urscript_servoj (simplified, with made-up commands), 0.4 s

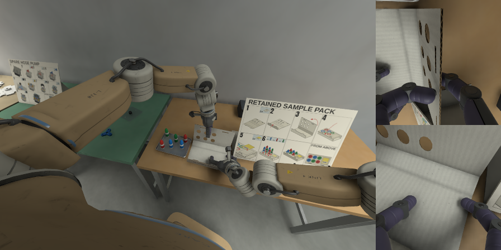R joints 79 0 -124 89 -18 -49 -142, 458 38 16, 64 39 -66, 52 -86 0, 63, tips 0 -39 146, 0 40 147. L joints 94 10 -102 64 -66 0 -23, 531 125 100, 24 -13 -96, 95 21 21, 0, tips 0 0 146, 0 -11 108. Torso joints 505. Base. Camera 93 36 577, 63 31 -71, 44 -90 0
right: servoj([1.3857, 0.0076, -2.1714, 1.5609, -0.3156, -0.8591, -2.4864])
right: rq_move(129)
right: set_thumb([0.000, -0.039, 0.146])
right: set_index([0.000, 0.040, 0.147])
left: servoj([1.6341, 0.1783, -1.7814, 1.1251, -1.1574, -0.0005, -0.4022])
left: rq_move(255)
left: set_thumb([0.000, 0.000, 0.146])
left: set_index([0.000, -0.011, 0.108])
set_torso([0.505])
set_base([0.000, 0.000, 0.0000])

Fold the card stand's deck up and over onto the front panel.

right: servoj([1.3718, -0.0006, -2.1771, 1.5378, -0.3241, -0.8455, -2.4875])
right: rq_move(118)
right: set_thumb([0.000, -0.042, 0.147])
right: set_index([0.000, 0.043, 0.148])
left: servoj([1.5941, 0.1436, -1.8109, 1.0243, -1.1243, 0.0363, -0.4657])
left: set_thumb([0.000, -0.001, 0.146])
left: set_index([0.000, -0.012, 0.108])
set_base([0.000, 0.000, -0.0001])
